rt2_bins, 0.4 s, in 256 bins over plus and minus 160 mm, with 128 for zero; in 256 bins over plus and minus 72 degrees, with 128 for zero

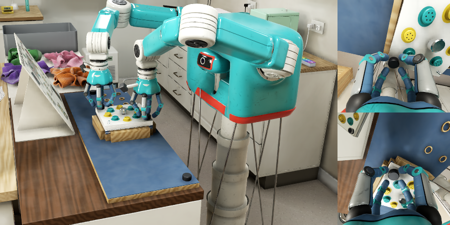R 492 -90 91, -1 0 -100, -94 35 1, 34, tips 0 -24 123, 23 0 123, 0 24 123, -24 0 123. L 374 47 91, 0 0 -100, 84 -54 0, 34, tips 0 23 123, 23 0 123, 0 -24 123, -23 0 123. Base. Camera 847 1300 656, -37 -84 -39, -92 39 3

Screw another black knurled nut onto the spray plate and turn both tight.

0 128 128 124 128 128 168 216 128 134 127 123 128 127 128 121 127 134 128 127 128 127 124 128 128 167 211 128 124 128 124 128 128 128 131 128 132 128 128 128 128 128
